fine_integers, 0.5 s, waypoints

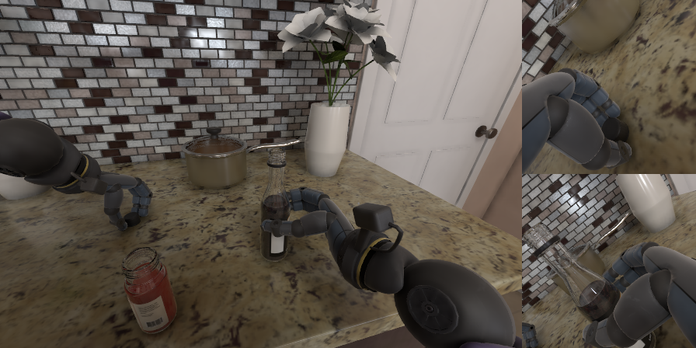R 465 163 82, -14 97 -22, 99 14 -1, 48, tips 17 6 106, 26 71 107, 7 71 107. L 383 453 17, 1 1 -100, -94 -33 -1, 30, tips 17 -14 106, 26 -60 107, 7 -60 107. Camera 223 49 275, 77 47 -43, 52 -86 0
46458,16303,8241,-12590,-14391,-10001,4845,1696,650,10579,2632,7055,10668,718,7055,10668,38340,45252,1692,-25522,18169,-12,2983,1698,-1442,10585,2632,-5984,10683,718,-5985,10683

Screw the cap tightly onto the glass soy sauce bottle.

46455,16302,8268,-12581,-14399,-10001,2773,1690,1561,10529,2632,6235,10582,718,6403,10670,38337,45266,1716,-25449,18295,-147,637,1701,-2229,10502,2632,-5046,10558,718,-5296,10608
